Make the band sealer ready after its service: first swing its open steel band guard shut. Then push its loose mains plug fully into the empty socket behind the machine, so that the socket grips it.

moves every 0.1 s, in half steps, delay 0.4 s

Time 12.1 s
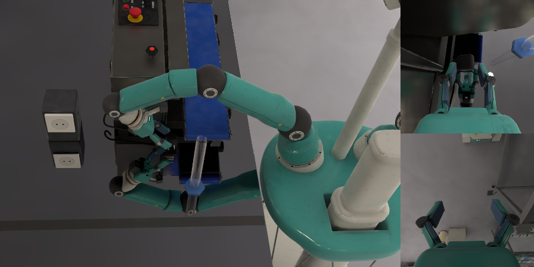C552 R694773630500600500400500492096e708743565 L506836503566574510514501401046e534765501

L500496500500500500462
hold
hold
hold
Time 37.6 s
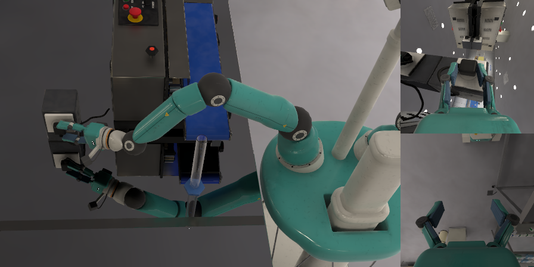C552 R694773629500600500400500492096e708743565 L429822493407524529478403510041e536762492

L498498532
hold
hold
L498498534
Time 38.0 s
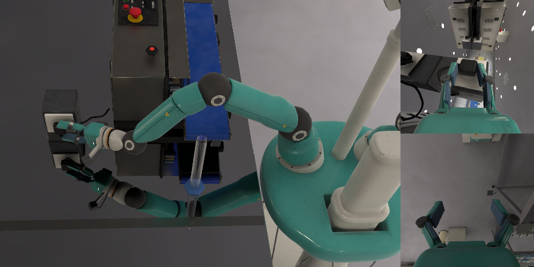C552 R694772629500600500400500492096e708743565 L429822493407524529478403510041e537762492

L497498539
L499498542
L497498545500506500500
hold
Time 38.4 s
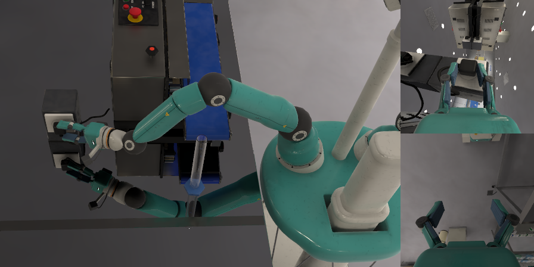C552 R694772629500600500400500492096e708743565 L429822493407524529478403510041e537762492

L498498547
L497498549
hold
hold
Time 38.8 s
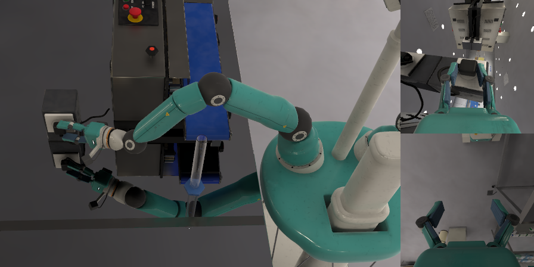C552 R694772628500600500400500492096e708743565 L429822493407524528478403510041e537762493

L499498542
hold
hold
L499498536
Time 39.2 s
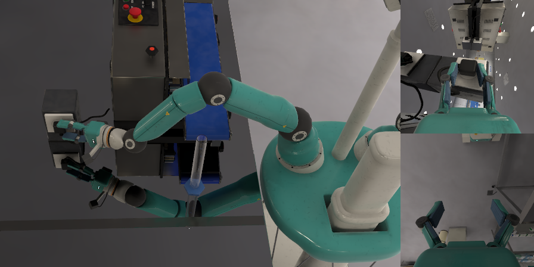C552 R694772628500600500400500492096e708743565 L429822494407524527478403510041e537762493

L498498528
L498498521
L499498517
hold
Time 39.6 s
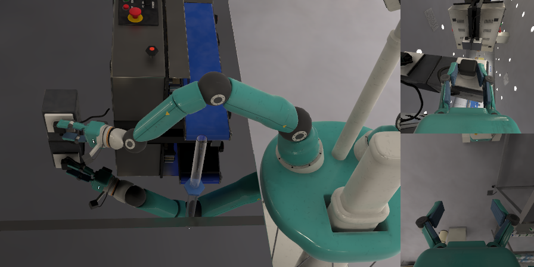C552 R694772628500600500400500492096e708743565 L429822494407524528478403510041e537762493

hold
L499498509
L499498503
L499498496
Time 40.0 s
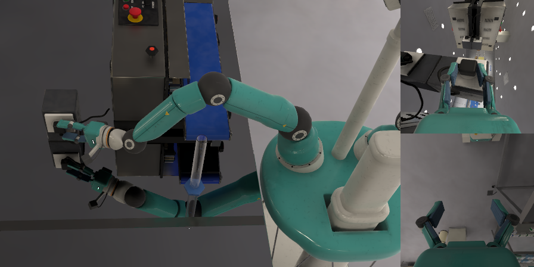C552 R694773629500600500400500492096e708743565 L429822494407524529478403510041e536762492

L500498492
L501498491
L501498491
hold
